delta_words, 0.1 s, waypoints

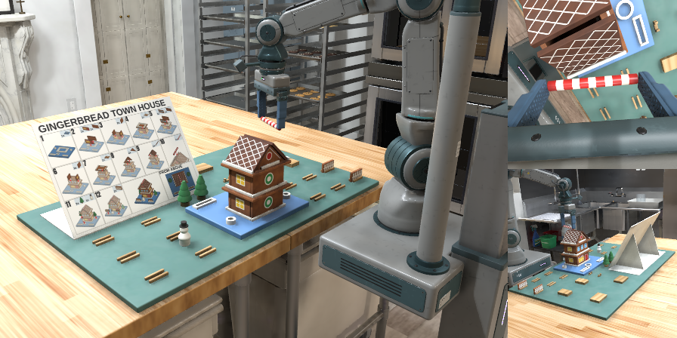R 46 374 1294, -1 100 1, -43 -1 90, 100. Base. Camera 1547, 0 37 93, 100 0 0

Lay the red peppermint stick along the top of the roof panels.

R left 37 down 6 near 39 ccw 20 close 2 B500500500
